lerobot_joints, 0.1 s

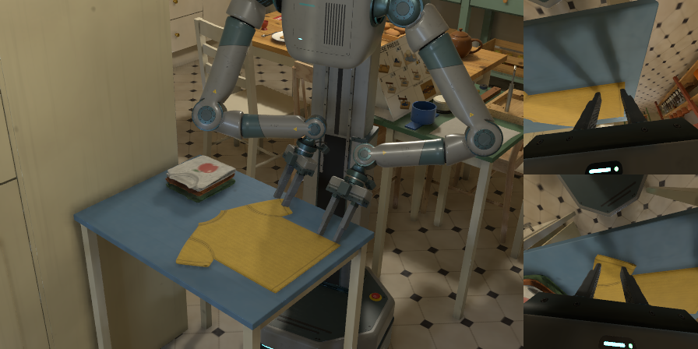R joints 30 13 -106 115 10 -114 142, 267 -50 829, 33 -26 -91, 61 79 0, 46. L joints 9 44 -75 120 -20 -63 74, 390 163 830, 63 -16 -76, 25 97 0, 46. Torso joints 931. Base. Camera 1986 737 1977, -78 -39 -49, -45 89 1
{"right_j1.pos": 29.8, "right_j2.pos": 13.4, "right_j3.pos": -105.8, "right_j4.pos": 114.9, "right_j5.pos": 10.1, "right_j6.pos": -114.0, "right_j7.pos": 142.4, "right_grip.pos": 36, "left_j1.pos": 9.2, "left_j2.pos": 44.0, "left_j3.pos": -75.1, "left_j4.pos": 119.7, "left_j5.pos": -19.6, "left_j6.pos": -62.8, "left_j7.pos": 73.7, "left_grip.pos": 36, "t1.pos": 930.6, "forward.pos": 0.0, "left.pos": 0.0, "turn_left.pos": 0.0}

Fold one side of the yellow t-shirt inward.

{"right_j1.pos": 29.3, "right_j2.pos": 13.5, "right_j3.pos": -105.4, "right_j4.pos": 113.1, "right_j5.pos": 9.9, "right_j6.pos": -112.0, "right_j7.pos": 142.6, "right_grip.pos": 36, "left_j1.pos": 8.7, "left_j2.pos": 43.4, "left_j3.pos": -75.1, "left_j4.pos": 117.8, "left_j5.pos": -20.4, "left_j6.pos": -61.5, "left_j7.pos": 74.2, "left_grip.pos": 36, "t1.pos": 930.6, "forward.pos": 0.2, "left.pos": 0.1, "turn_left.pos": 0.0}
